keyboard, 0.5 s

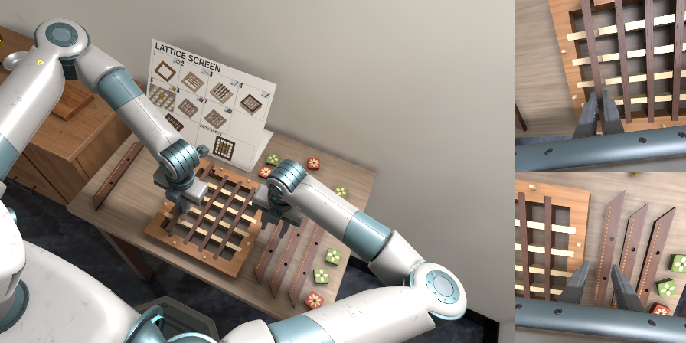R 93 873 374, -1 100 -1, 90 1 -43, 43. L -164 872 433, -10 99 5, 90 11 -42, 11. Base. Camera 940, 5 84 54, 100 -5 0

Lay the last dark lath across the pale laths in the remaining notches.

R> d3 f3 L> a1 f6 x11
